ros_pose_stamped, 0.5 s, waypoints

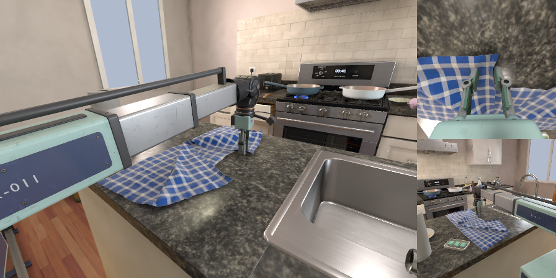R 815 106 926, 0 0 -100, -92 -38 0, 32. Base. Camera 283 -311 1232, 61 70 -37, 75 -66 -3
pose: {position: {x: 0.8149, y: 0.1057, z: 0.9264}, orientation: {x: -0.832, y: 0.555, z: 0.001, w: 0.001}}
gripper: {position: 0.0322}
base: {forward: 0.0000, left: 0.0000, turn_left: 0.000}

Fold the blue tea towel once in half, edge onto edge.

pose: {position: {x: 0.8287, y: 0.1122, z: 0.9264}, orientation: {x: -0.832, y: 0.554, z: 0.002, w: 0.000}}
gripper: {position: 0.0062}
base: {forward: 0.0000, left: -0.0003, turn_left: 0.001}
